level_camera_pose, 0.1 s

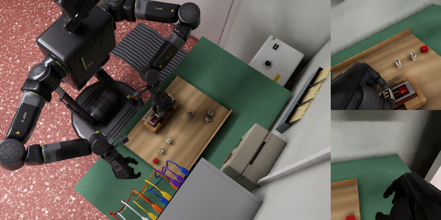R -80 1306 238, 50 85 16, 30 0 -96, 19, tips 15 23 124, 15 71 126, 6 43 74, -10 40 66, -22 39 60. L 9 1347 505, -17 97 -18, -80 -3 59, 9, tips 15 -30 124, 15 -62 126, 6 -46 63, -10 -43 56, -22 -41 51. Base. Camera 2246, 3 93 36, 100 -3 0
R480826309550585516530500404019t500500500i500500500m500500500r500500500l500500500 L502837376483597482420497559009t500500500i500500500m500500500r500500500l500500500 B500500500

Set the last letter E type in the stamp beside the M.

L502837376483597482420497559000t501488497i502513496
